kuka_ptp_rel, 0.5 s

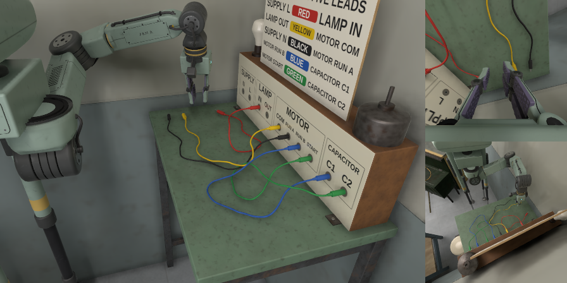R joints -95 107 69 107 -101 -103 -87, 586 310 112, 8 20 -98, -95 32 -1, 27. Torso joints 565. Base. Camera 465 -607 504, 15 84 -52, 98 -17 1

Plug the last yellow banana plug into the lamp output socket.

PTP_REL {A1 -4.91, A2 -3.53, A3 6.26, A4 0.32, A5 4.92, A6 1.75, A7 -13.26}
